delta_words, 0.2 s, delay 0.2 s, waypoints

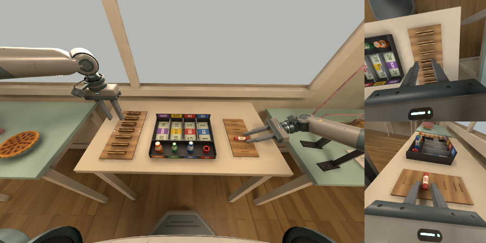R 364 557 398, -87 50 2, 2 0 100, 38. L -324 417 421, 0 100 0, -100 0 2, 44. Base. Head 0 47. Camera 585, 0 73 68, 100 0 0

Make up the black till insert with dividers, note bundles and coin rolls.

R right 0 tipaway 0 close 38 L cw 1 B500500500
